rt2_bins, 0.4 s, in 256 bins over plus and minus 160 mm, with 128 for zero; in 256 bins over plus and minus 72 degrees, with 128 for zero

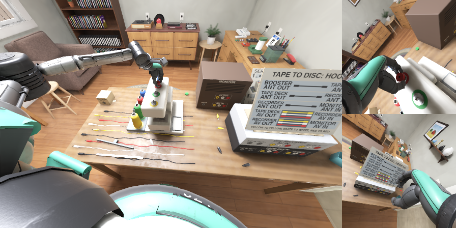R 314 -398 544, 14 -1 -99, 99 0 14, 44, tips 16 17 125, 24 76 125, 6 76 125, -10 40 66, -21 39 59. L 581 289 263, -1 1 -100, -100 3 1, 26, tips 16 -25 124, 23 -65 125, 6 -68 125, -10 -42 56, -22 -41 51. Base. Head 20 48. Camera 93 27 644, 59 23 -77, 34 -94 -2

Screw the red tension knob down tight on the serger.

0 128 128 128 128 128 128 138 128 128 128 128 128 128 128 128 128 128 128 128 128 128 128 129 129 128 128 127 210 187 128 128 128 128 128 128 128 128 128 128 128 128 128 128 128 128 128 128 128 128
